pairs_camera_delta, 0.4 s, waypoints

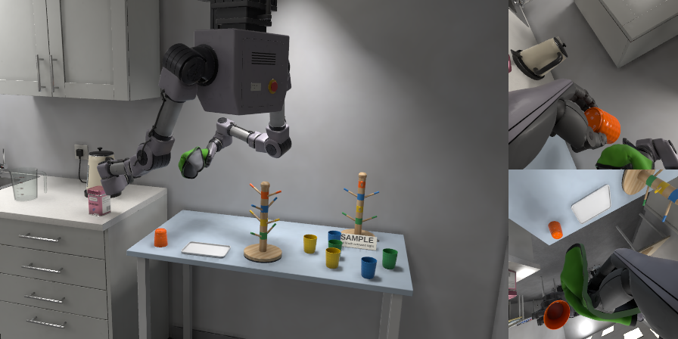R -287 -38 1990, -90 10 -42, 31 81 -49, 2, tips 14 32 125, 21 49 125, 5 49 127, -12 43 55, -28 40 51. L -454 -29 1935, 80 -27 53, 59 20 -78, 42, tips 15 -17 125, 23 -74 126, 5 -74 126, -12 -43 56, -28 -40 51. Base. Camera 1568, 3 -98 -22

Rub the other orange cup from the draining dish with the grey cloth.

R: position x=+95 y=+9 z=+22 rotation rx=+14.6 ry=+0.2 rz=-12.3 grip=-2 thumb thumb_x=+2 thumb_y=+13 thumb_z=-4 index index_x=+0 index_y=-7 index_z=-2 middle middle_x=+0 middle_y=-7 middle_z=-4 ring ring_x=+0 ring_y=+0 ring_z=+0 little little_x=+0 little_y=+0 little_z=+0 | L: position x=+1 y=+0 z=+0 rotation rx=+0.0 ry=+0.0 rz=-0.1 grip=-15 thumb thumb_x=+3 thumb_y=-33 thumb_z=-9 index index_x=-1 index_y=+17 index_z=-4 middle middle_x=+0 middle_y=+16 middle_z=-6 ring ring_x=+0 ring_y=+0 ring_z=+0 little little_x=+0 little_y=+0 little_z=+0
